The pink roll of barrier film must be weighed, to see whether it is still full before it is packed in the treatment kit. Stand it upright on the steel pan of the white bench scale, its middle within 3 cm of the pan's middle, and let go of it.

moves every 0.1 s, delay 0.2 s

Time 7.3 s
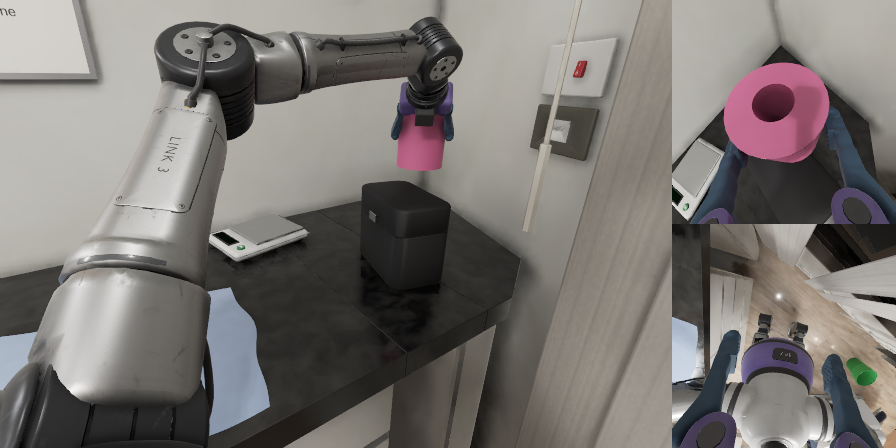C522 R560513285500600500554500416100e564477207 L537526434513564576599499484091e461501351

L449507513500486501500
L449510513500487501500
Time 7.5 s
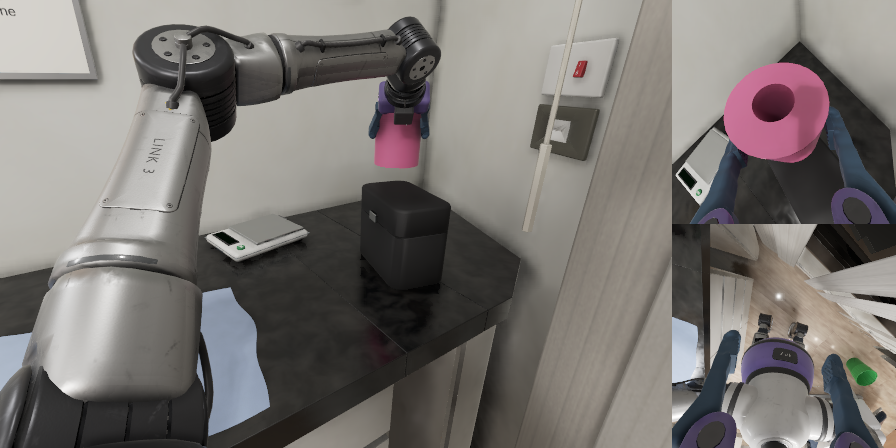C522 R560513285500600500554500416100e565477207 L526526438505564576600499495091e456502351

L450512512500487500500
L451515512500487500500
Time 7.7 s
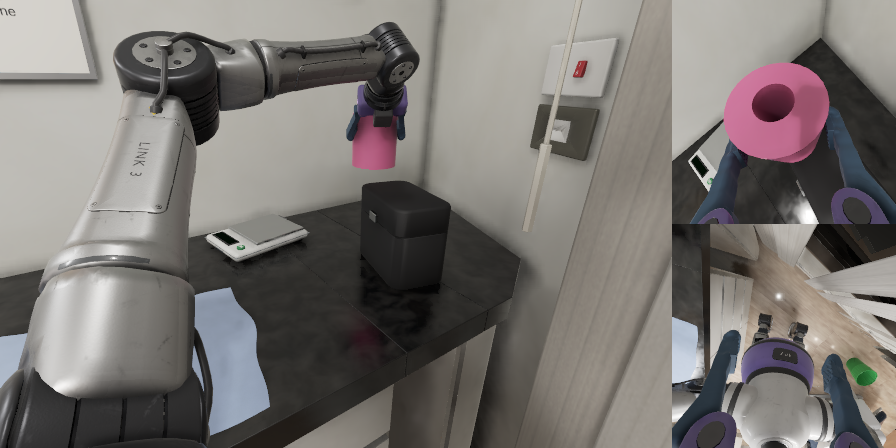C522 R560513285500600500554500416100e565477207 L517528440498564577600499503091e453503351

L452517511500487500500
L452520511500487500500
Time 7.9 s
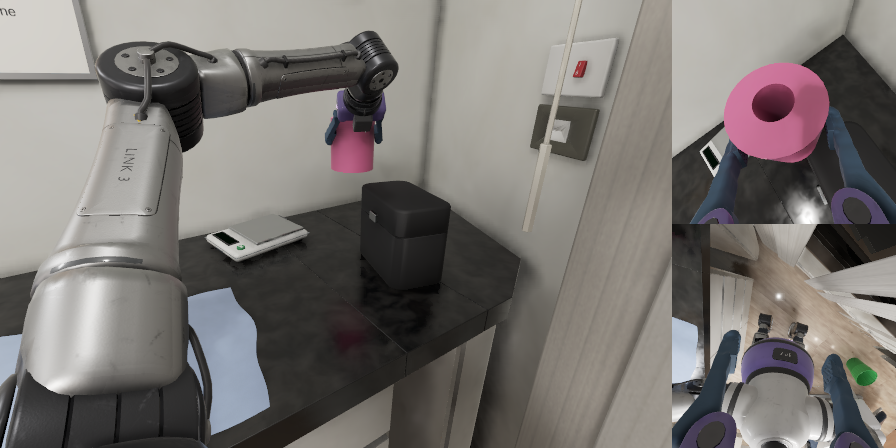C522 R560513285500600500554500416100e565477207 L503531443489564576599499515091e446507352

L453522510500488500500
L454524510500488500500
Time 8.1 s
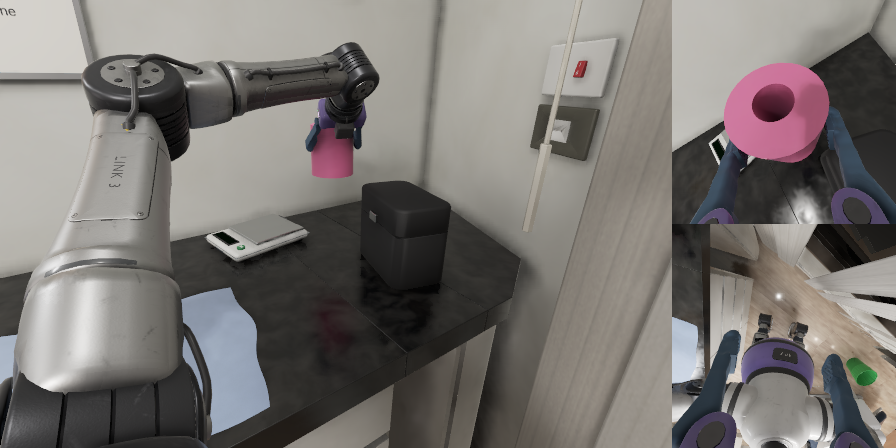C522 R560513285500600500554500416100e564477207 L492536446482565574597499525091e441511352

L455526509500488501500
L457528509500488501500
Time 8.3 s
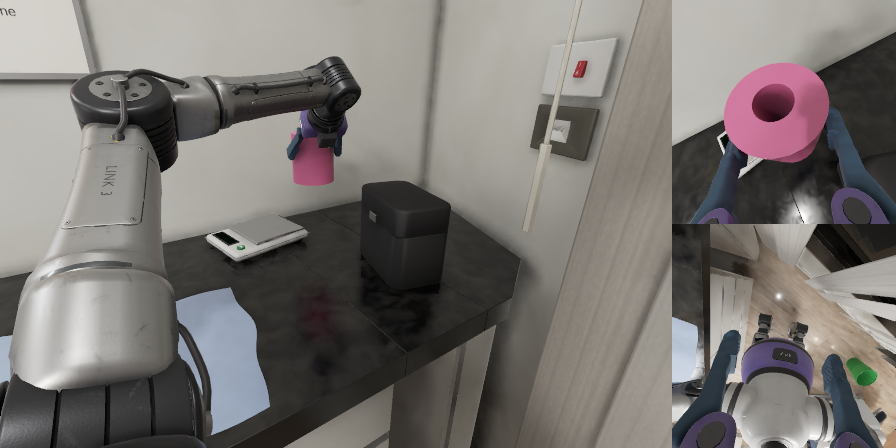C522 R560513285500600500554500416100e565477207 L481541448475565572594499534091e437515353

L460530508500489500500
L465531507500490500500
